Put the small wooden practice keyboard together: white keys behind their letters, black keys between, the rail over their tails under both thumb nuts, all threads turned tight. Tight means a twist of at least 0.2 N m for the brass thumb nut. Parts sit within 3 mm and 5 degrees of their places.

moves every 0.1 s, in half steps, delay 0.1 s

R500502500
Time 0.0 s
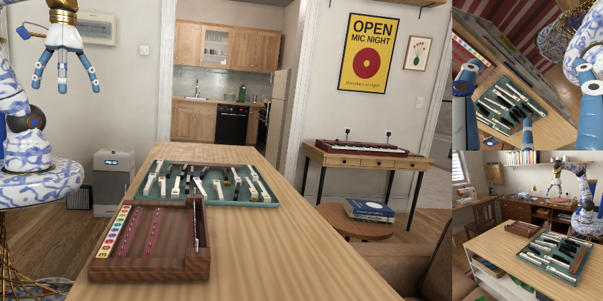C512 R399509445500600500461500592142t500418647i571541647m429541647e323469465

R500496500
R500484500e504480502
R500468500e501462502
R500454500e503452501
R500450500e504454502
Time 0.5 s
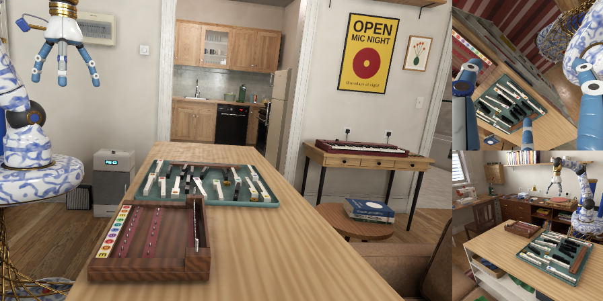C512 R399503445500600500461500592142t500418647i571541647m429541647e323465465

R500454500e504456502
R500464500e501456502
R500482500e497466499
hold
hold
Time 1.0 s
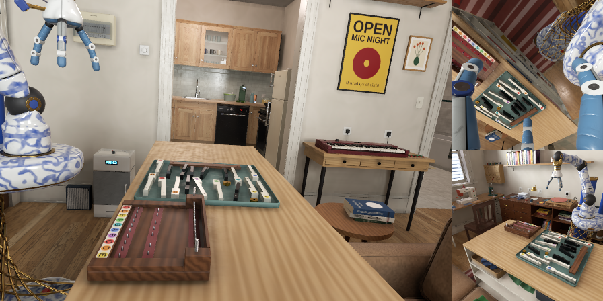C512 R399494445500600500461500592142t500418647i571541647m429541647e323454465

hold
hold
hold
B502498498
B509493493
B518486486
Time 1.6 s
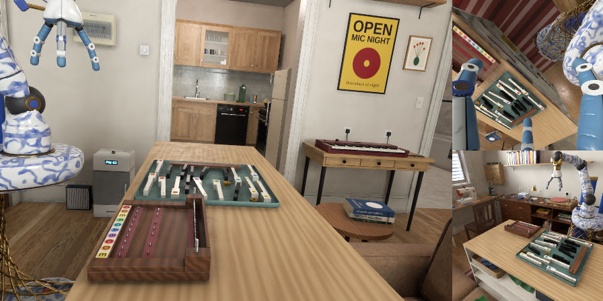C512 R399494444500600500461500592142t500418647i571541647m429541647e323454465

B526479479
B533473474
B539468469
B543465465
B546462463
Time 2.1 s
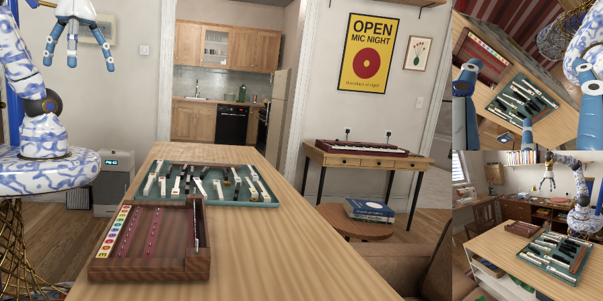C512 R414494431500600500470500595142t500418647i571541647m429541647e338454460

B546462463
B546463464
R500502500 B542466466
B538469469
B532474475
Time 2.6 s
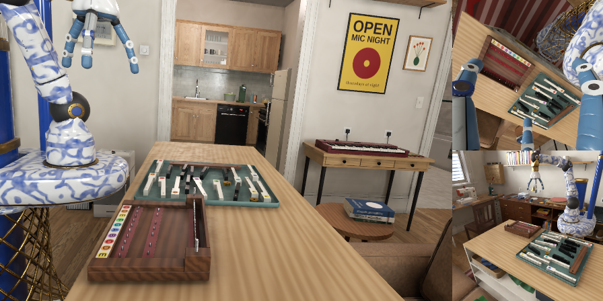C512 R434494410500600500483500598142t500418647i571541647m429541647e363454448

B524481482
B515488488
hold
hold
hold
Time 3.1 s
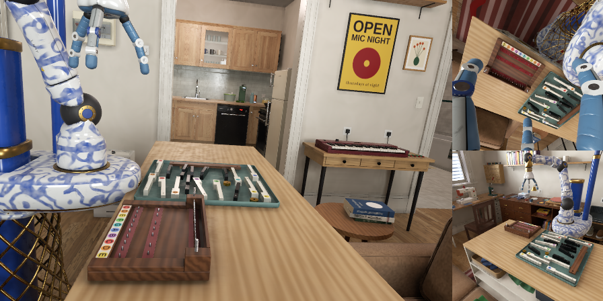C512 R440494401500600500487500599142t500418647i571541647m429541647e373454442

hold
hold
hold
R512510513t500503500i497499500m503498500
R526518528500498500500t500509500i492496500m507496500
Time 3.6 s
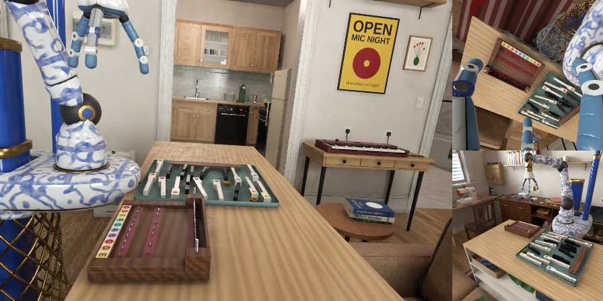C512 R441494402500600500487500599142t500418647i571541647m429541647e373454442

R539526544500496500500t500512500i490494500m510494500
R546528553500492500500t500510500i491494500m509495500
R549530556500488500500t500508500i491494500m509495500
R551532557501484498500t500506500i491495500m509495500
R548532558501482498500t500505500i491495500m509495500
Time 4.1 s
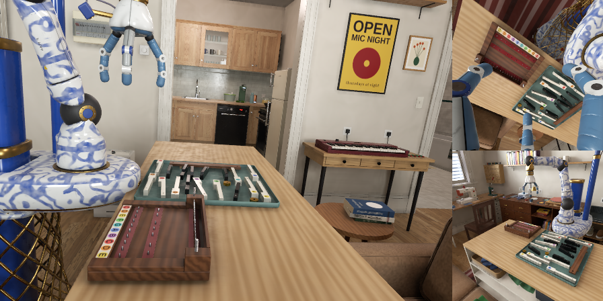C512 R452501414499600500480500598116t500433647i557533647m443533647e377452444

R545532558501478498500t500506500i491495500m509495500
R543532561501474498500t500507500i491495500m509495500
R538532562501472498500t500508500i490495500m509494500
R533532566500472497500t500508500i490494500m510494500
R530534569500472497500t500508500i490494500m510494500
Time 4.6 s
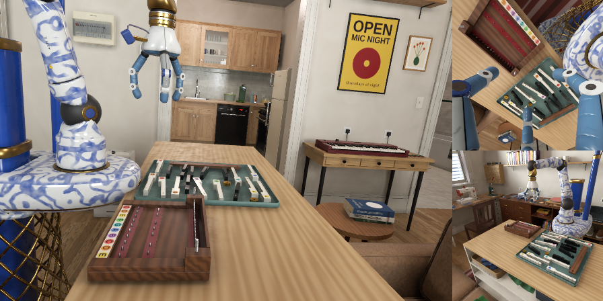C512 R463509430499600500459500591089t500444647i543525647m456525647e382451445

R528532569501472498500t500508500i490494500m510494500
R526532568501472498500t500508500i489494500m511494500
R523532571500470500500t500510500i489494500m511494500
R519534572500470500500t500512499i489493499m511494499
R515534571501472498500t500512499i490494499m510494499
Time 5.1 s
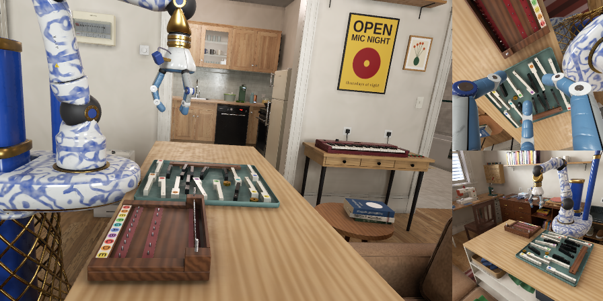C512 R470517449499600499436500577056t500457647i528516647m472516647e388450446

R509532572501472498500t500513500i495497500m505497500
R504532572501472498500t500512500i496498500m504498500
R502534574501472498500i499500500m501500500
R500534574503472500500t500504498i491495497m510495497
R497532574503472500500t500501500i499500500m501499500
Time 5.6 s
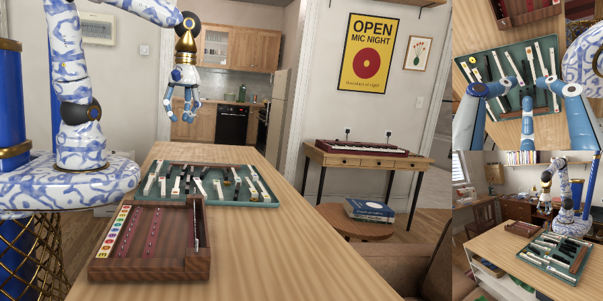C512 R471526468500600499419500558033t500474646i520512647m479512647e393448450

R494532574501472498500t500502500i497498499m503498499
R490534573500472500500t500508498i493496497m507496497
R485534569500472500500t500502501i503501501m498501501
R481534571503470500500t500500501e513498509
R475534568503472500500e512500508
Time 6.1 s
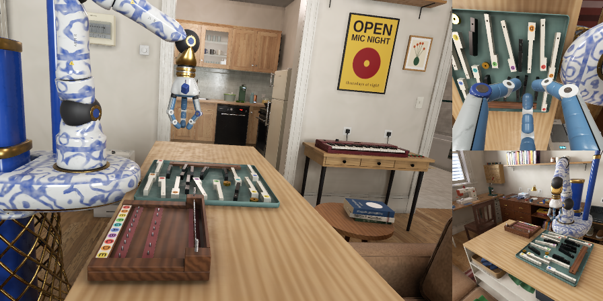C512 R468534488500600499406500535022t500479646i515509645m485509645e397447456

R474534567503472500500e511498515
R471536567500472500500i501501500e509498521
R469534566500472500500
R465534565503472500500
R460536561503474500500
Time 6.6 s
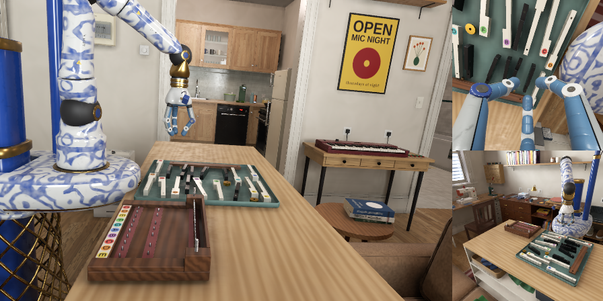C512 R462542504500600499401500513029t500477647i520511646m481511647e401446463

R456536557503478500500
R453534554500482500500
R453534552502486501500
R454538550502488501500
R460542542
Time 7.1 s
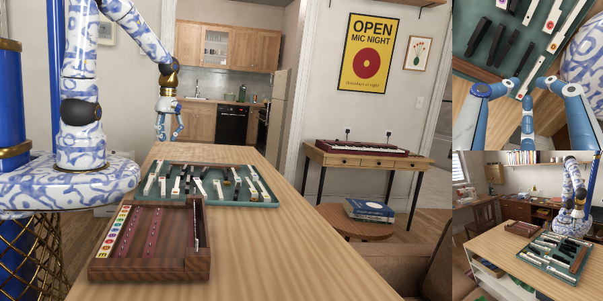C512 R448552520500600499400500492029t500477647i520511646m481511647e401445471

R468544533503496500500
R478546523
R485546514
R492544509
R496540505500500500500
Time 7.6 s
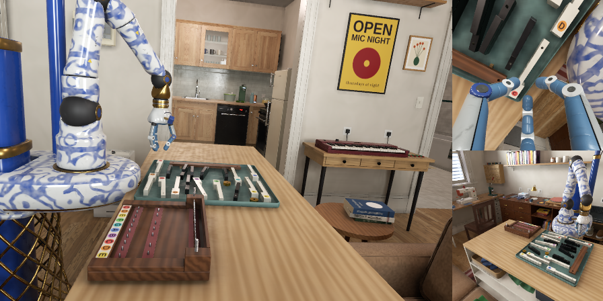C512 R442563527500600500401500489029t500477647i520512646m481511647e400446483

R499536502
R500532500
R501520498
R501510498
hold
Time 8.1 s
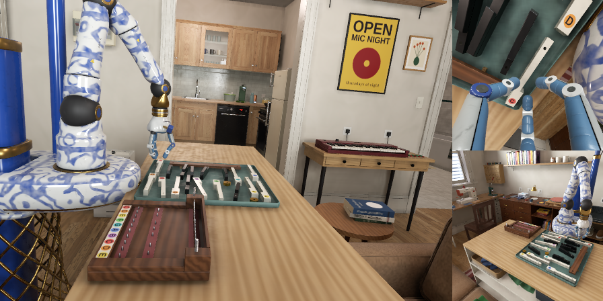C512 R441570528500600500401500489029t500477647i520512646m481511647e401448492

hold
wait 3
R502504501
hold
hold
hold
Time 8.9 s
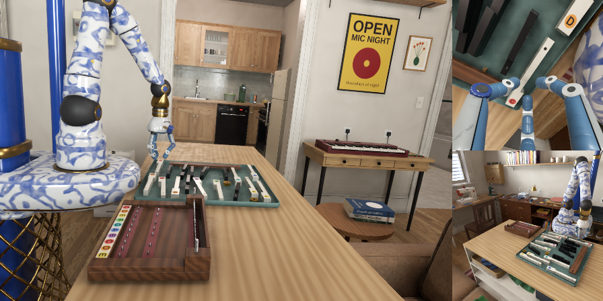C512 R441570528500600500401500489029t500477647i520512646m481511647e401448493

R497512503500502500500
R498520506500506500500
R498528506
R500530503e499508528
R500534500
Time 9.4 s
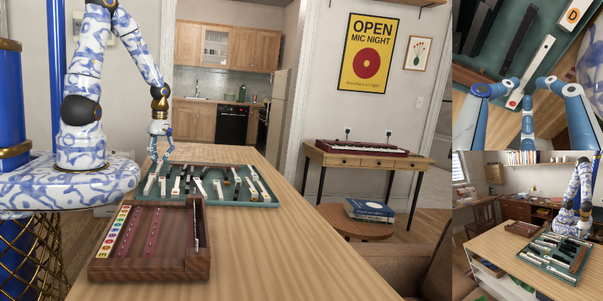C512 R441574529500600500400500492029t500477647i520512646m481511647e401449497

R500534500
R501528498
R501520498
hold
hold
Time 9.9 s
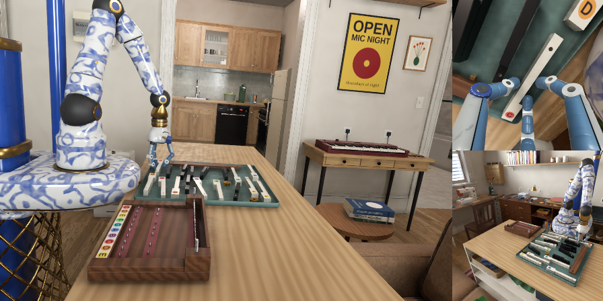C512 R441581529500600500400500492029t500477647i520512646m481511647e403452504

hold
Rt500505500i496498500m505497500
hold
Rt500505500i496498500
Rt500505500i496497500m505497500
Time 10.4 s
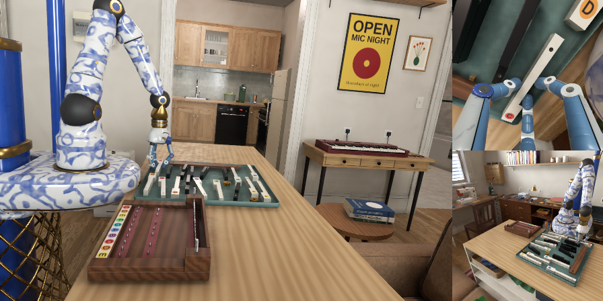C512 R441581529500600500400500492023t500481647i518510647m484509647e403452504

Rt500501500i496497500m501499500
Rt500500499i496497500
Ri495497499
Ri495497499
Rt500504499i497498498m505497498
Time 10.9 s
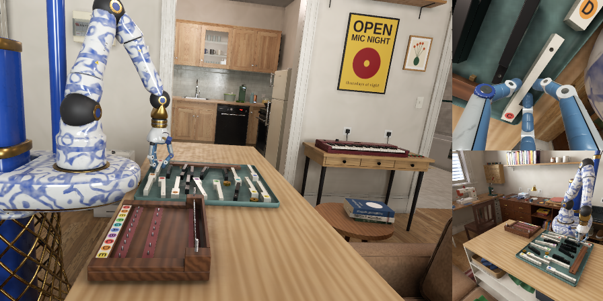C512 R441581529500600500400500492018t500481647i513508647m485509647e403452504

Rt500508497i495496496m509495495
R500500500i496496497m508495496
R500496500m504496497
R500486500i495496498m504496498
R500474500
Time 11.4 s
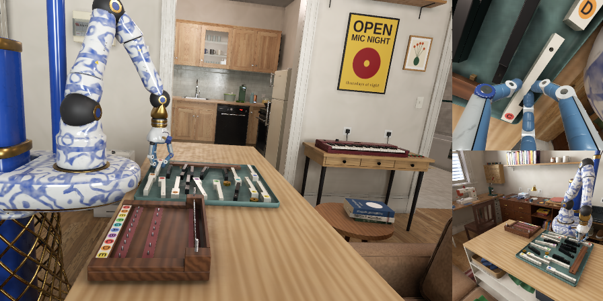C512 R441580529500600500400500492013t500482647i510507646m490507645e403451504

R500466500
R503460500
R503468500
R500486500
hold
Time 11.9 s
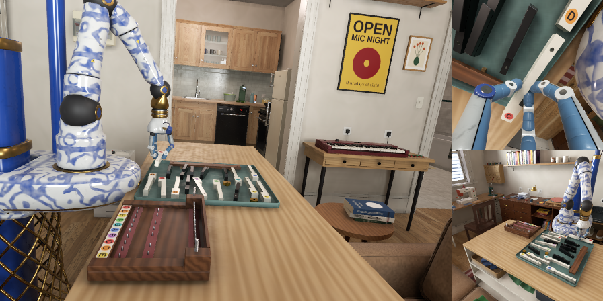C512 R441571529500600500400500492011t500482647i509507645m491507645e400448494

R500504500499500502500
hold
hold
R502484501
R504464495
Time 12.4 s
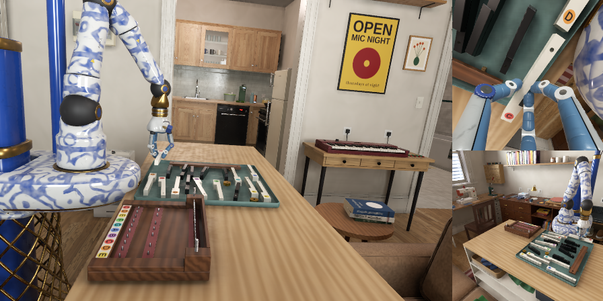C512 R441570529500600500400500492011t500482647i509507645m491507645e400448494

R508446472500506500500
R515442447502518501500
R521460421502550501500
R525486410500580500500
R522500416499598502500e495506427
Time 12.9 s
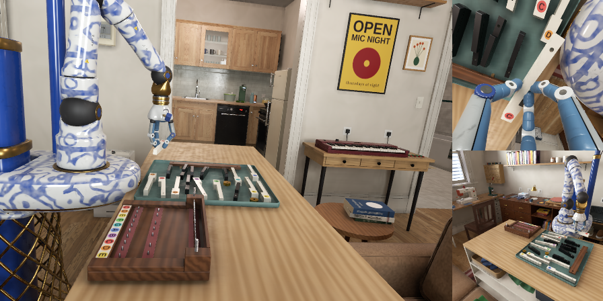C512 R444558518499600501400499509011t500482647i509507645m491507645e401445471

R519502429499604502500
R518502436499604502500
R517504438500606503500
R517504438499606504500
R517504438497606503500
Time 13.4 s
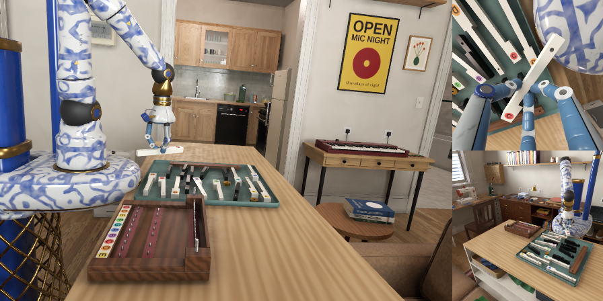C512 R449557499499600502446498584011t500482647i509507645m491507645e398446459

R518504439497604503500
R518502439499604502500
R517502438499604502500
R517504438499604504500e490500499
R518504439499604504500e498498506
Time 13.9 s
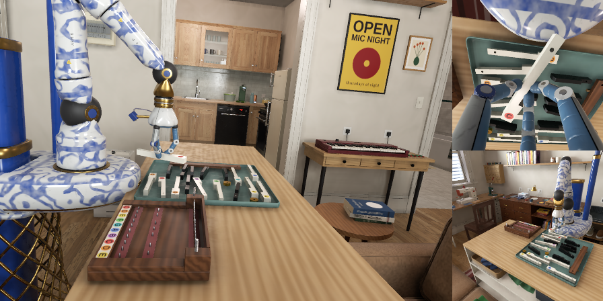C512 R454557483499600503539497592011t500482647i509507645m491507645e394446460

R518502439497604503500
R517502438497604503500
R517504438498604506500
R518504439498602506500
R518504439496602505500
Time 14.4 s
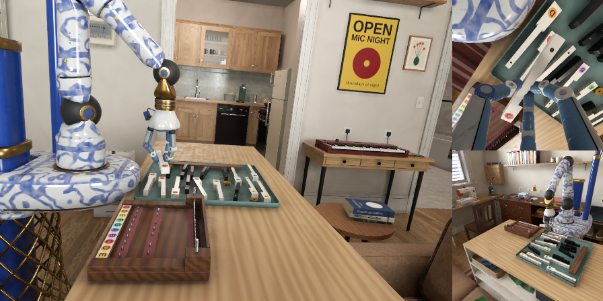C512 R458557466498600504598501521011t500482647i509507645m491507645e396445465

R517502438497602503500
R517502438499604504500
R517504438498604506500
R519504435496604507500
R522504423496600505500e563512531
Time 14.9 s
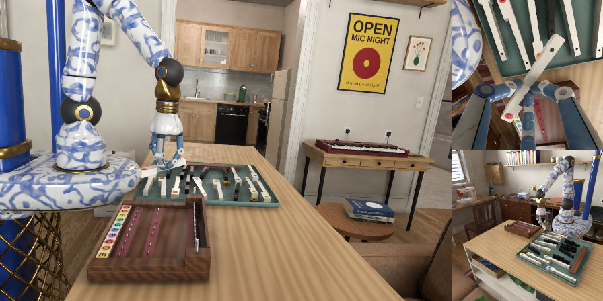C512 R463557450497600505574506433011t500482647i509507645m491507645e406446471

R524506412496592505500e580520530
R525520413497566503500
R520536425497536503500
R512544452497514500500
R506540478
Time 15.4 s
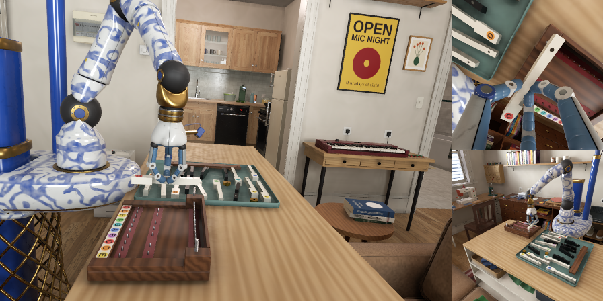C512 R469561430496600506513507401011t500482647i509507645m491507645e429453477

R500526494
hold
hold
hold
R504502501
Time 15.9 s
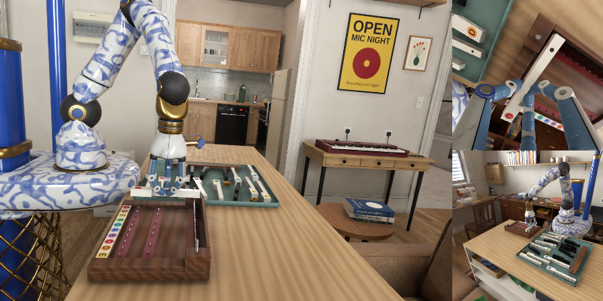C512 R469567427496600505512506401011t500482647i509507645m491507645e434455475

R507504501502498501500
R506506500
R503510500
R500510500
R500512500
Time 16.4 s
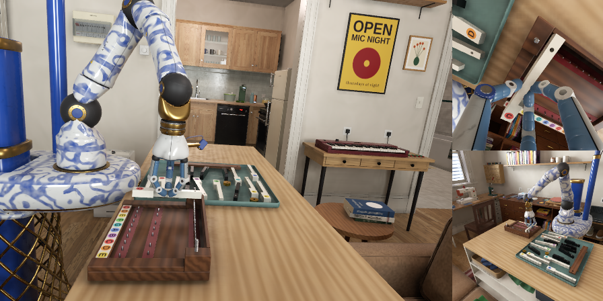C512 R470567427496600506513506401011t500482647i509507645m491507645e436456475

R500514500
R500514500
R498514499
R498516499
R499518502500500497500
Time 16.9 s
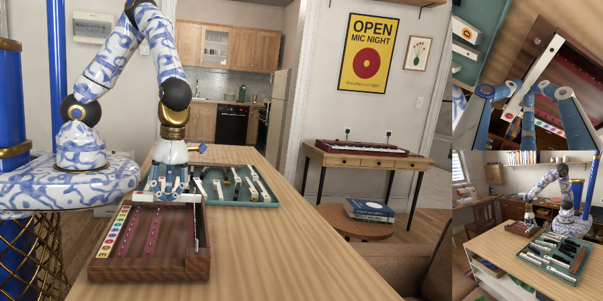C512 R470570427496600506513506401011t500482647i509507645m491507645e438457475

R499518502
R498518499500500494500
R498518499500500494500
hold
hold
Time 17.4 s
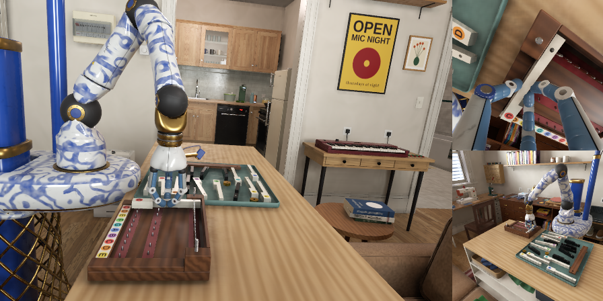C512 R470575427499600506513506401011t500482647i508507645m491507645e439458473

hold
R500504500t500503499i499498499m501498499
Rt500501500i500500501m501500500
Rt500499500i501501500m499501500
Rt500498500i502501500m498501500
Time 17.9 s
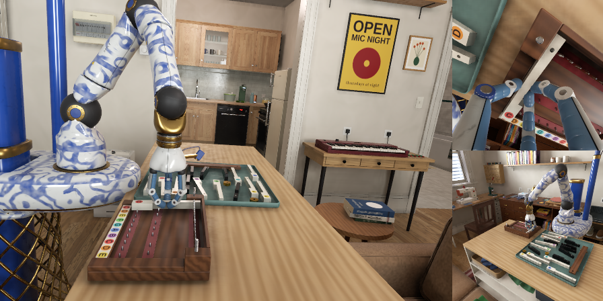C512 R470575427499600506513506401012t500481647i509508646m491508645e439458473

Rt500498500m497501500
Rt500498500i503501500
hold
Rt500501499i504501500m497501500
Ri505501501m496501501
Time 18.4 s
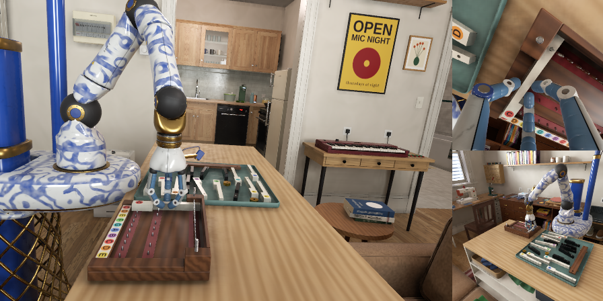C512 R470575427499600506513506401018t500479647i512509646m488509645e439458473

Rt500501500m496501501
Rm497500501
Ri502500500
Rm498500500
R500494500t500497500i504501500m496502500
R500480500
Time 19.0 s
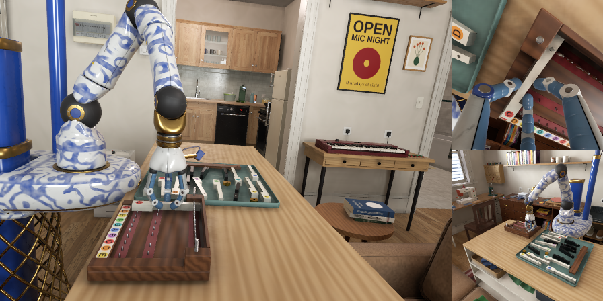C512 R470575427499600506513506401023t500480647i517510646m484510646e439458473

R500466500501500498500
R500458500i501501500
R497452500
R495448503502502501500
R488452508500522503500
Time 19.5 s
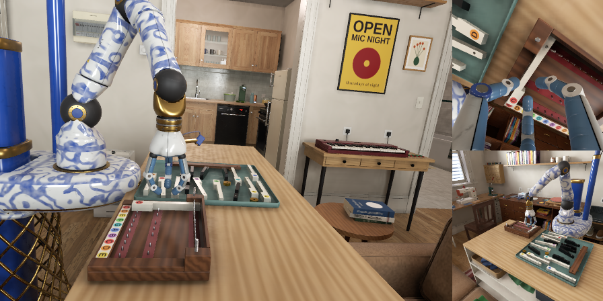C512 R470564427500600506513506401030t500477647i520511646m480512646e431454474

R480460514496558505500e448480521
R474472520496584505500e449482525
R472484523496594505500e453486523
R470494522498598506500e461490524
R470500522496600505500e473498537
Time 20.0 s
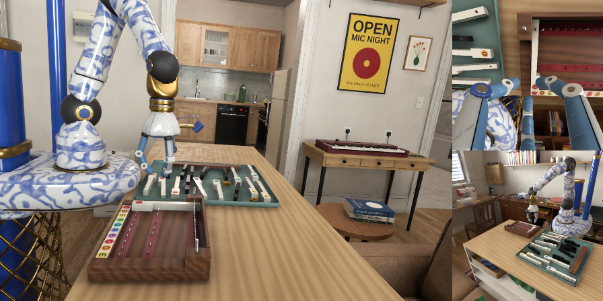C512 R464555431500600504461504408030t500477647i520512646m480512646e419449479

R469502523497600503500e492508562
R469502523496600502500e512518584
R470502522496584502500
R469504521499562502500
R476504516499536502500
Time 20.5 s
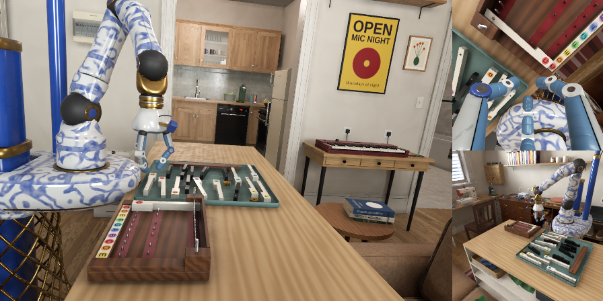C512 R456554437500600500404500471030t500477647i520512646m480512646e417451495

R488502508499516502500
hold
hold
hold
hold
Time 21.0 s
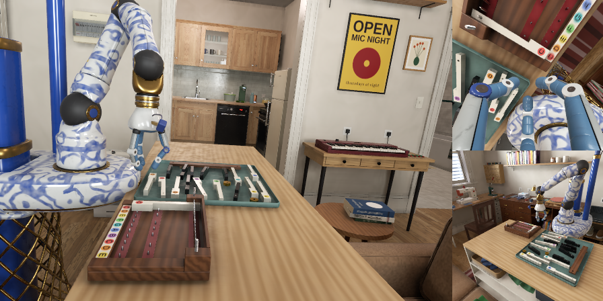C512 R453554439500600500401500488030t500477647i520512646m480512646e418454502

B500502500
B500509500
B499518500
B497527500
B496535500
B496541500
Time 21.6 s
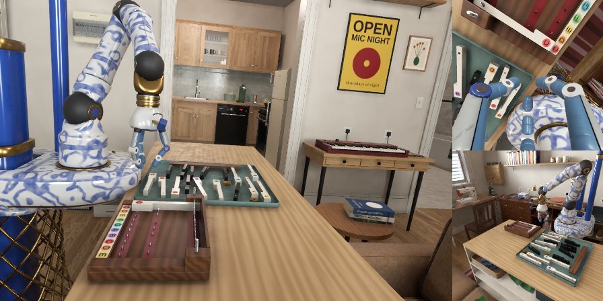C512 R451554446500600500401500488030t500477647i520512646m480512646e417454508

B496544500
B496544500
B496543499
B497539499
B497533500
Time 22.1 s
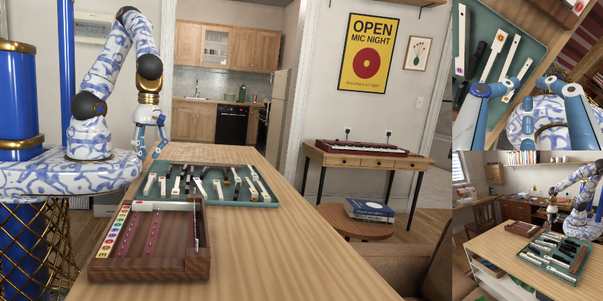C512 R446554468500600500401500488030t500477647i520512646m480512646e412454530

B498525500
B498516500
hold
hold
hold
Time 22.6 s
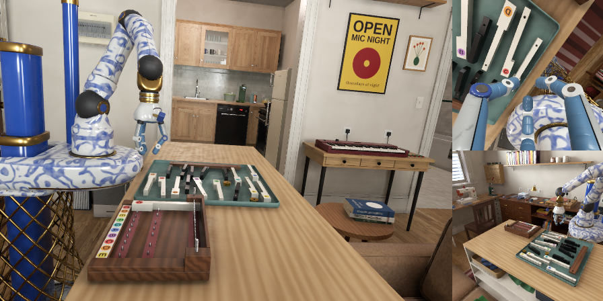C512 R444554479500600499401500488030t500477647i520512646m480512646e409454541

hold
hold
hold
R501514498
R501528498
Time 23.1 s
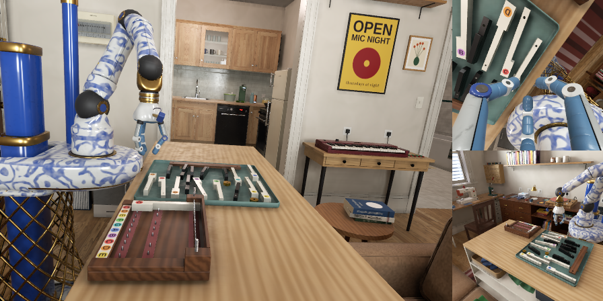C512 R444554479500600500401500488030t500477647i520512646m480512646e410454541

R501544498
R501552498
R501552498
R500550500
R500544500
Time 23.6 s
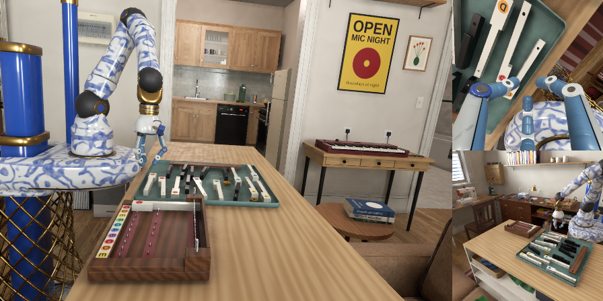C512 R444565479499600500401499488030t500477647i520512646m480512646e414453535

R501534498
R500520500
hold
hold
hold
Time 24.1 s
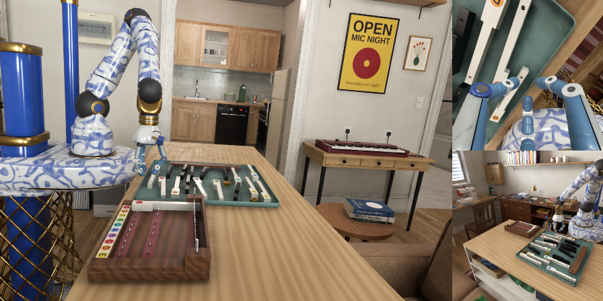C512 R444571479500600500401500488030t500477647i520512646m480512646e418454532

hold
R501504517
R502504541
R501502572
R502502586501502498500
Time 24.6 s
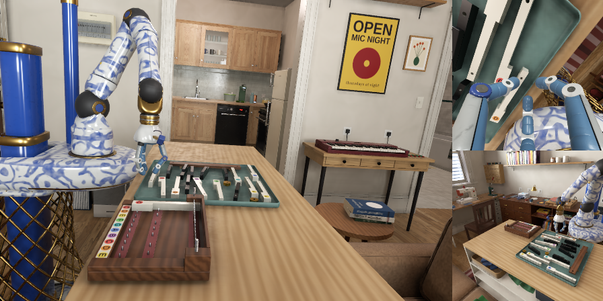C512 R444571483500600500401500488030t500477647i520512646m480512646e416454534

R503502564
R502504525502502501500
hold
hold
hold
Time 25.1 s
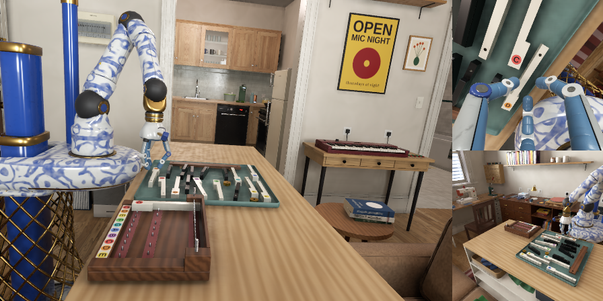C512 R444571496500600500401500490030t500477647i520512646m480512646e409455544

R501488498
R503472497e470496514
R507458495e469500518
R513454488
R532456472
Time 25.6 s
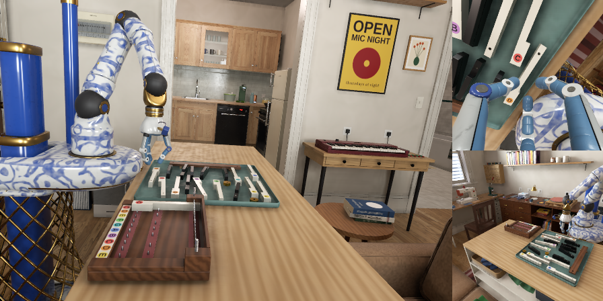C512 R445565495500600500401500489030t500477647i520512646m480512646e405454545

R549464455500502500500
R562482440
R569498435
R565516440501502498500
R554532449
